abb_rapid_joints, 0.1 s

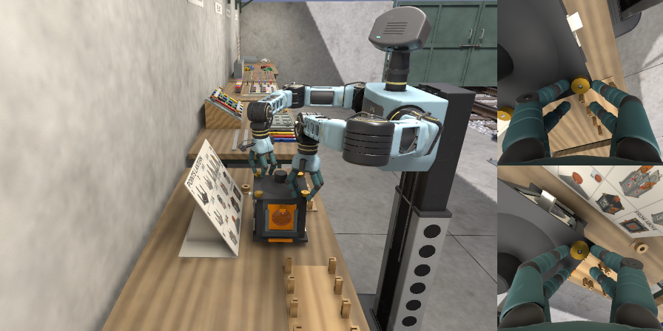R joints 90 17 -90 85 -88 93 -57, 470 -24 197, -6 -4 -100, 57 -82 0, 29, tips 19 -22 131, 19 22 131, -19 22 131, -19 -22 131. L joints 105 50 -105 133 92 -85 57, 345 150 198, 3 7 -100, -91 42 0, 29, tips 18 23 131, 19 -23 131, -19 -23 131, -19 23 131. Torso joints 738. Base. Camera 492 1059 676, 2 -92 -39, -100 -2 0
T_ROB_R: MoveAbsJ [89.7,16.6,-89.9,84.7,-88.0,93.4,-56.5], vmax, fine, tool0;
T_ROB_R: g_MoveTo 28.6;
T_ROB_R: Set_thumb [18.8,-22.4,130.9];
T_ROB_R: Set_index [18.6,22.4,131.5];
T_ROB_R: Set_middle [-18.6,22.2,130.7];
T_ROB_R: Set_ring [-18.6,-22.0,130.8];
T_ROB_L: MoveAbsJ [104.9,49.6,-104.8,133.1,92.2,-85.0,57.2], vmax, fine, tool0;
T_ROB_L: g_MoveTo 29.2;
T_ROB_L: Set_thumb [18.5,22.9,131.3];
T_ROB_L: Set_index [18.6,-22.5,131.1];
T_ROB_L: Set_middle [-18.6,-22.5,130.8];
T_ROB_L: Set_ring [-18.6,22.5,130.7];
Set_torso [737.6];
Set_base [0.0,0.0,0.0];

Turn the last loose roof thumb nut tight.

T_ROB_R: MoveAbsJ [90.3,16.7,-90.5,84.6,-90.0,93.8,-94.7], vmax, fine, tool0;
T_ROB_R: g_MoveTo 28.5;
T_ROB_R: Set_thumb [18.4,-22.1,130.8];
T_ROB_R: Set_index [18.6,22.3,131.5];
T_ROB_R: Set_middle [-18.6,22.5,130.8];
T_ROB_R: Set_ring [-18.6,-22.3,130.9];
T_ROB_L: MoveAbsJ [104.7,49.7,-104.5,133.1,95.3,-85.8,95.1], vmax, fine, tool0;
T_ROB_L: g_MoveTo 29.4;
T_ROB_L: Set_thumb [18.5,22.7,131.2];
T_ROB_L: Set_index [18.6,-23.2,131.2];
T_ROB_L: Set_middle [-18.6,-22.4,130.8];
T_ROB_L: Set_ring [-18.6,22.3,130.6];
Set_base [0.0,0.2,0.0];
